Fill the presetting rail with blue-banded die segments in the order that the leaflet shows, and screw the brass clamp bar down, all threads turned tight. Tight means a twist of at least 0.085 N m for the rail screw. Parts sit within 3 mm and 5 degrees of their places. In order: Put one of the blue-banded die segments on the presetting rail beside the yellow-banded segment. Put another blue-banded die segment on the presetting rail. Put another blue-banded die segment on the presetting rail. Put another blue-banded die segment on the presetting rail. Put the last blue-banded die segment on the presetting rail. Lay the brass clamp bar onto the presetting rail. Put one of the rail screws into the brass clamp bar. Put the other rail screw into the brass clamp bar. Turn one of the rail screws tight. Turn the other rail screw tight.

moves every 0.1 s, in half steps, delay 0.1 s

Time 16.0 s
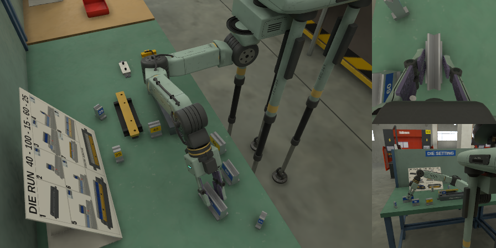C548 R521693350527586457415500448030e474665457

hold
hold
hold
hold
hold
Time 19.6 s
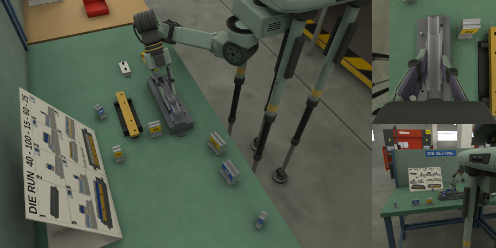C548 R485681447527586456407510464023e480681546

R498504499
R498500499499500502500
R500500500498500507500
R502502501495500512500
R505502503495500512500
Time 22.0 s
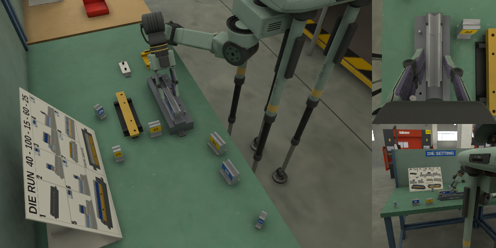C548 R486681448519586453407501464037e482684548

R530454447510532476500e470426469
R541472427512542471500e470422461
R546486417514546469500e469428447
R547494413515548466500e470438442
R549494412515548466500e475436437
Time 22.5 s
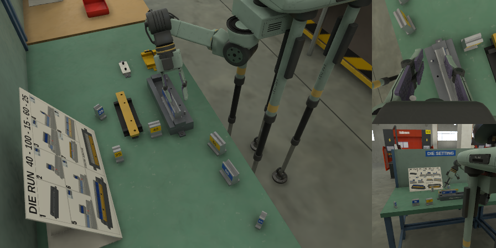C548 R495672431523587456403525499045e475665538

R550496410516550468500e479432429
R550498410516550468500e483440428
R548500410516548468500e489440420
R547500413518546470500e493442421
R548500410520548469500e498442415
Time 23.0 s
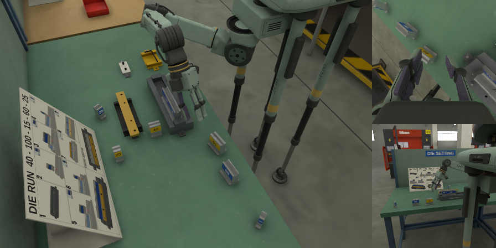C548 R509671408529586459424547545046e470648519

R550502410521548471500e503448412
R550502410521550471500e504464407
R548504410521550471500e501490399
R547504413521548473500e500510396
R549506412521546473500e509506397
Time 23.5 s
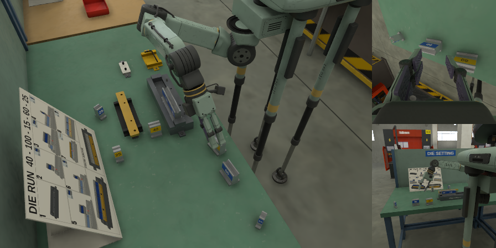C548 R523672384535586463467548581046e471636493

R548508410522546475500e518500401
R550508410524548474500e523508397
R549508412526548476500
R548512410526548476500
R548512410525546478500
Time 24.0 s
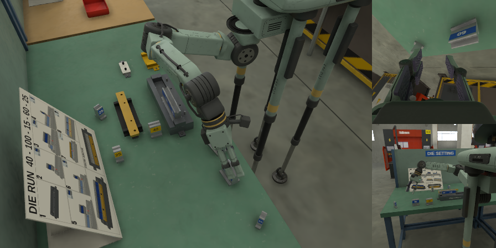C548 R537673360540586468516528595046e477637464

R549514412525546478500
R544518422521540481500e549496427
R537520435518534484500
R524520455514524490500
R515518473507514494500
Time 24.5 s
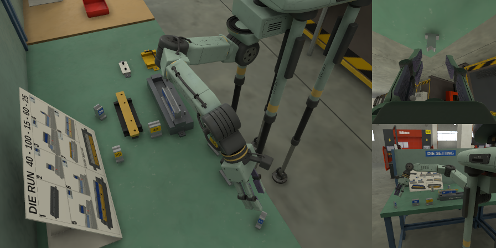C548 R549677340543586472551503586046e490636443

R505512488501506498500
hold
hold
R503516497501498502500
R507534494501494502500
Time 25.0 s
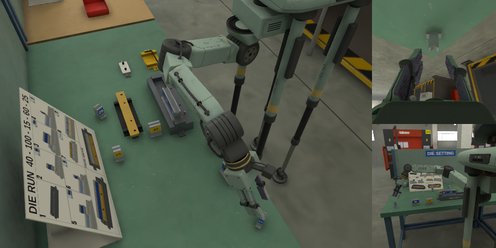C548 R550679338544585471555500584046e492638440

R508544493
R508542493
R509534495
R505526496e499506498
R502514499
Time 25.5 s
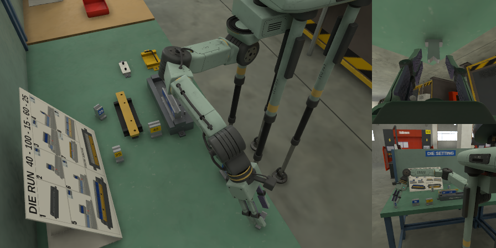C548 R552690336544586473553500585046e493643437

R500504500
hold
R500500500500500500467
hold
hold
hold
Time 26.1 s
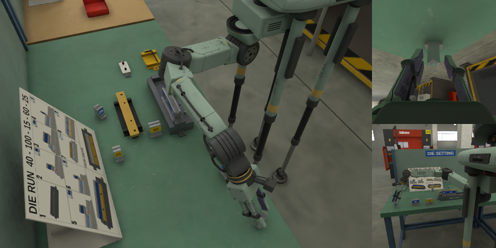C548 R552691336544586473553500585038e493643437

hold
hold
hold
hold
hold
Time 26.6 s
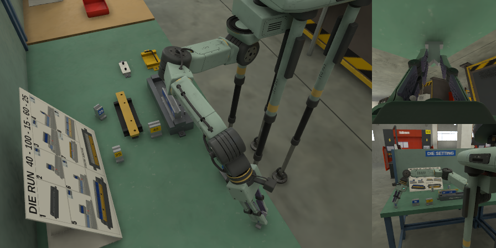C548 R552691336544586473553500585023e493643437

hold
R497480503
R486460510500502500500
R458454533500506500500
R431460556502510499500e457472571
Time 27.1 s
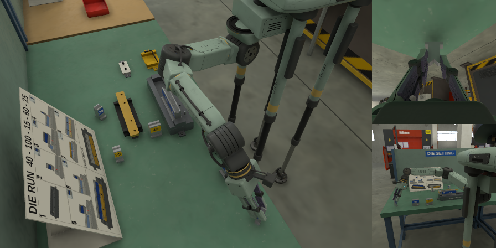C548 R550686338543586472554500584023e492641438

R417466573501512498500e449472588
R416470582501512498500e450478596
R419474585503512497500e454484599
R422476588504514499500e463486599
R425478591504514499500e468488603
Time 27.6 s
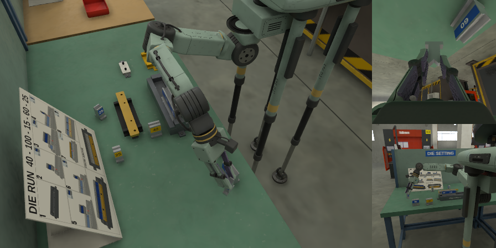C548 R528677358541585468564499577023e479635461

R429480592503512497500e475490606
R431480596503512497500
R433480597503514497500
R436482599501514498500e495498610
R439482602501514498500
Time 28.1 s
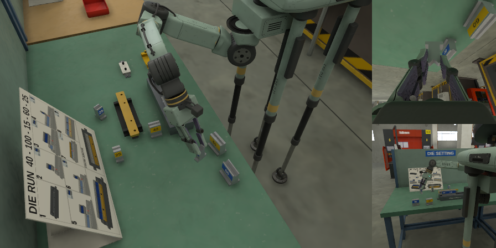C548 R509672383538585464573497568023e472633490

R442482605503514497500
R444484606504514499500
R449486607504512499500e523508606
R451486609503512497500e531506603
R455486609503514497500
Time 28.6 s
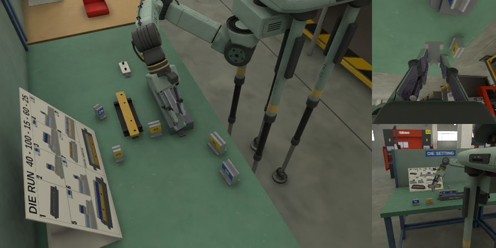C548 R493668411533586460582495558023e475635521

R460488610501514498500
R461488614501514498500
R464490617503514497500e552522591
R468492618503514497500e559520587
R474494614501512498500e559526580
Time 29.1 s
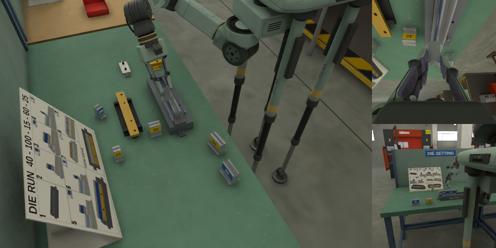C548 R482665441529585457589492546023e486640548

R480500615501512498500e565528577
R488510606501512498500e564530567
R495534566501508498500e543532546
R501554518
R503556495
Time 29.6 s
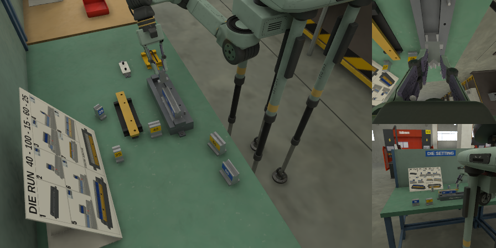C548 R478669465527585455593491537023e501648567

R502540493
R501520498
R502506499
hold
R500498500
R499500498
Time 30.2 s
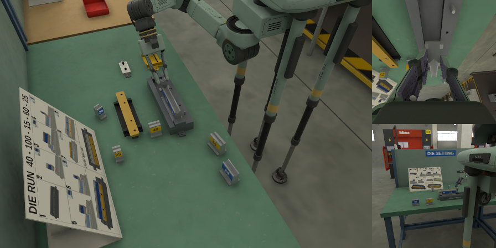C548 R478677464527585455592490537023e501652568

R500506494
R501512489501500498500
R502516491
R500516494
R499510496499502502500
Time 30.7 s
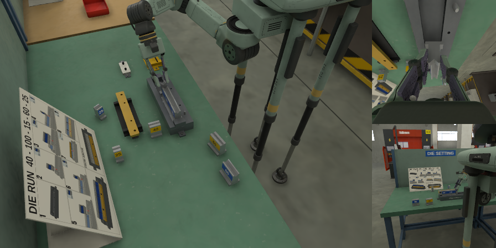C548 R479680462528585456592489537023e500653567

R497506497497502505500
R500506500497500509500
R502506499495500512500
R504508501495500512500
R504510501497500509500
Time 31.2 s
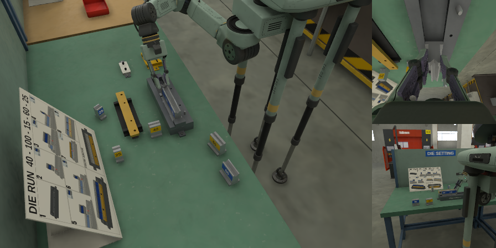C548 R479681462523586454593495537023e501655568

R504510499498500507500
R502508499
hold
hold
R500500500
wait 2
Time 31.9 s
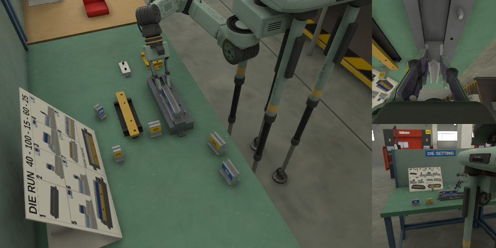C548 R480683462519586452593500537023e503656570

hold
R500500500500500500513
hold
hold
hold
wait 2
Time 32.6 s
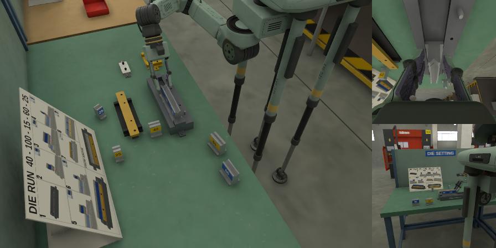C548 R480683462519586452593500537036e503656570

R500496500
R499482504
R498466507
R496452507
R499454504
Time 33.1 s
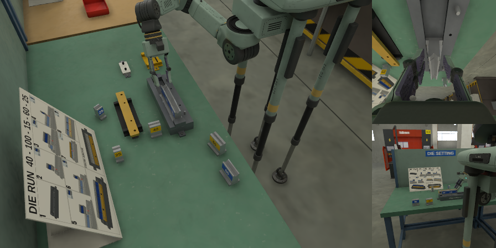C548 R479678463519586452593500537036e504655570

R502470493
R505488488
R503498491
hold
R500500500
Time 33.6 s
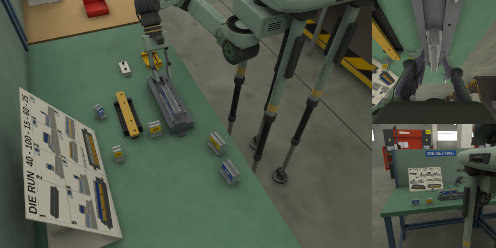C548 R480673461519586452593500537036e502651568

hold
B500499500
B499496500
B497490499
B496483499
B495477499
B493472499
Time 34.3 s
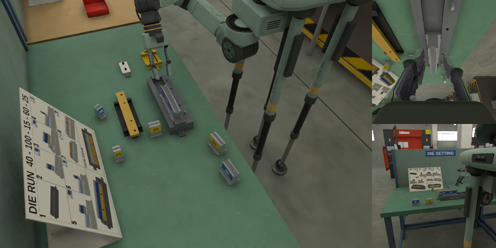C548 R480673464519586452593500537036e502651573

B492468499
B492465498
B491462498
B490460498
B490459498
